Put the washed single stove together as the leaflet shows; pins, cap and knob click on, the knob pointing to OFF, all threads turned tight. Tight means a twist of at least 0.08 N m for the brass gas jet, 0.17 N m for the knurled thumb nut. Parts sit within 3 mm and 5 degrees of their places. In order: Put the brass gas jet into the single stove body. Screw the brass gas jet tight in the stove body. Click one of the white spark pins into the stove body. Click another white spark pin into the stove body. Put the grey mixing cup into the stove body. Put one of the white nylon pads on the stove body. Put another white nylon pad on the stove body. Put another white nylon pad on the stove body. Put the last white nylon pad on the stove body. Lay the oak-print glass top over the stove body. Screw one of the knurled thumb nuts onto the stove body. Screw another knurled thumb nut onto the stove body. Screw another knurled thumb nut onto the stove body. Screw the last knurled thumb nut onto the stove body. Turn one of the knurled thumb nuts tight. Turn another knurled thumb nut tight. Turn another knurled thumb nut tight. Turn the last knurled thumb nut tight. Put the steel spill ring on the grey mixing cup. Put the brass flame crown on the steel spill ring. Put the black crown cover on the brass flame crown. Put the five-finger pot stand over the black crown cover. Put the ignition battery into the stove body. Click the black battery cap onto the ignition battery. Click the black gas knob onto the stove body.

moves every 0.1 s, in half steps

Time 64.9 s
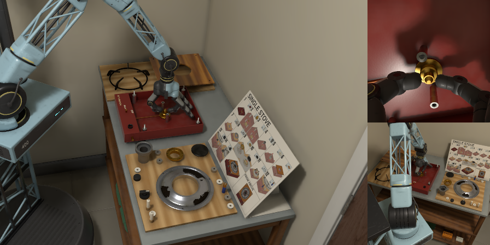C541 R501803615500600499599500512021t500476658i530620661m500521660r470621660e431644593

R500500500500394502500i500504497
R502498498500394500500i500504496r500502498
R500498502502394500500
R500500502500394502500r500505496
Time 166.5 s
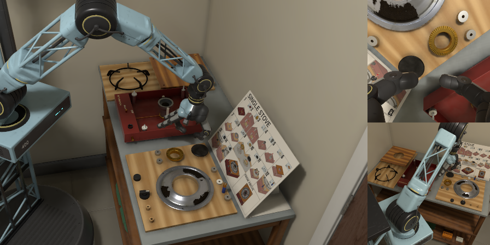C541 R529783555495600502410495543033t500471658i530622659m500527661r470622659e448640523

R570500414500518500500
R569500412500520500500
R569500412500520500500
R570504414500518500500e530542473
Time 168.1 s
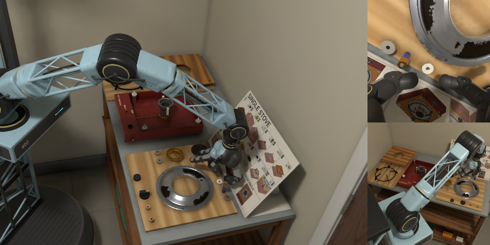C541 R559802519495600505425493566033t500471658i530622659m500527661r470622659e466668507

R499552504
R498540502
R498522500
hold
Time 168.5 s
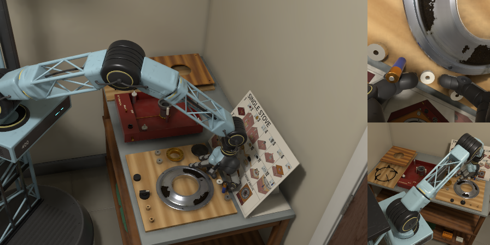C541 R559809519494600505425493566033t500471658i530622659m500527661r470622659e469673507

hold
Rt500502500i500503498m500498500r500503498
Rt500505500m500494500
hold
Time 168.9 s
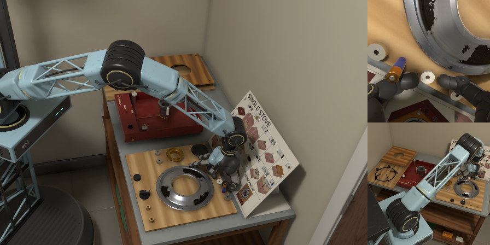C541 R559809519495600505425493566027t500474658i530624658m500524661r470624658e469673507

Rt500504500m500494500
Rt500503500m500494500
Rt500503500m500494500
Rt500503499m500494499
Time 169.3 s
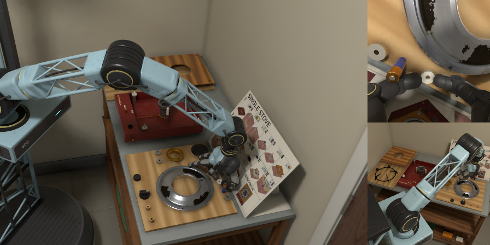C541 R559809519495600505425493566017t500477658i530625657m500517661r470625657e469673507

Rt500504499m500494499
Rt500500499i500499501m500497498r500499501
Rt500501499i500494505m500496498r500494505
Ri500493506r500493506
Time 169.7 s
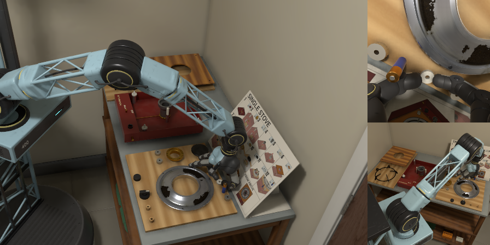C541 R559809519495600505425493566016t500477658i530622659m500516661r470622659e469673507

Ri500492506m500497498r500492506
R500496500i500493505r500493505
R500486500i500493505r500493505
R500476500
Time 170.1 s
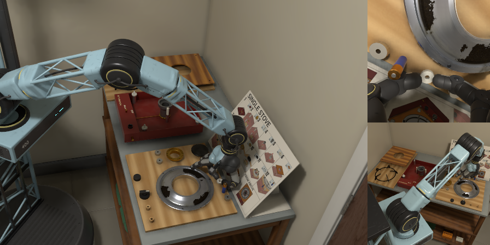C541 R559807519495600505425493566016t500477658i530613666m500516660r470613666e468672507

R500470500
R500472500
R500482500
Rt500503499i500499501m500496499r500499501
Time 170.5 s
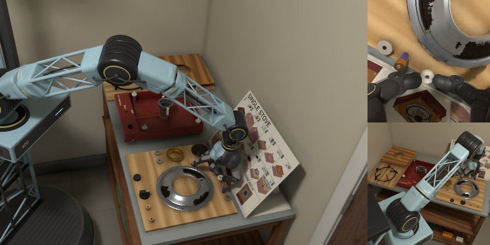C541 R559802519495600505425493566016t500477658i530611667m500516660r470611667e467669507

hold
hold
R497478505
R494456511500506500500
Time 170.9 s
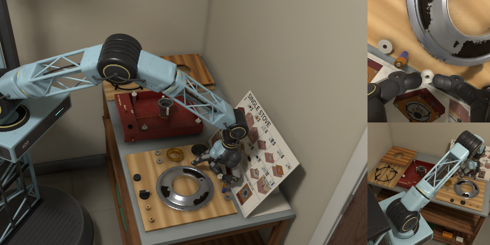C541 R559799520495600505426493567016t500477658i530610668m500516661r470610668e466668507

R481442535500518500500
R469448564500532500500
R461466585498542500500e474442565
R457484598498548500500
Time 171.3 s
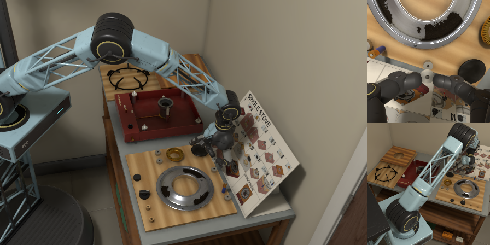C541 R552790535497600505446494584016t500477658i530610668m500516661r470610668e461656516

R455496602498552500500
R455498602498552500500
R460496604500552500500
R462496605500552500500
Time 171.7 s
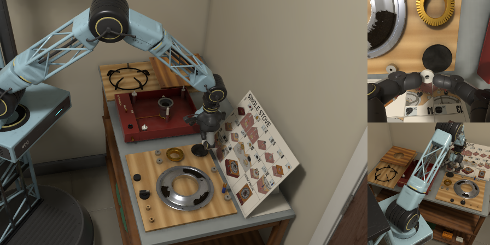C541 R542790557499600505483495598016t500477658i530610668m500516661r470610668e456648532

R462498605498552500500
R466498607498552500500
R468498608500552500500
R470498606500552502500
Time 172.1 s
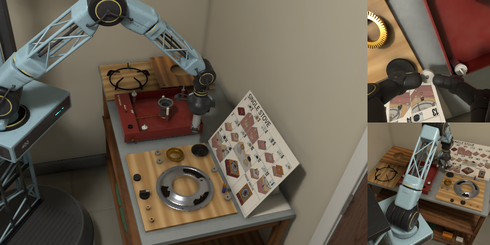C541 R535789581501600504523496597016t500477658i530610668m500516661r470610668e451644550

R470496608498552502500e476498591
R473496610498550500500e474502593
R475498611498550500500e473506587
R478498607500552500500e475512583
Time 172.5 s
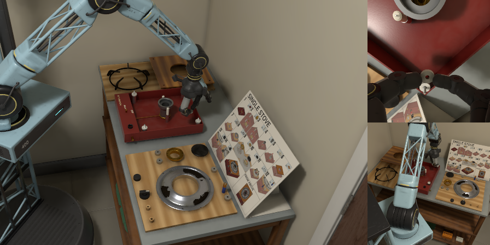C541 R529789604501600502559498581016t500477658i530610668m500516661r470610668e446645570

R481498608500552500500
R481498610500552500500
R481498610498552502500
R485498610500550502500
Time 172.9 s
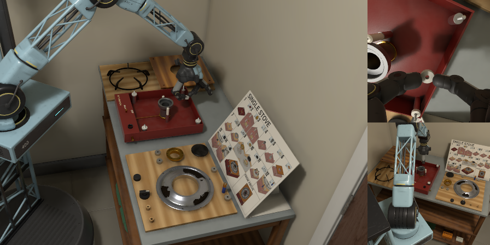C541 R525788629501600501586499552016t500477658i530610668m500516661r470610668e440649588

R486498605500548500500
R489498597500546500500
R489498587500540500500
R493500570500532500500
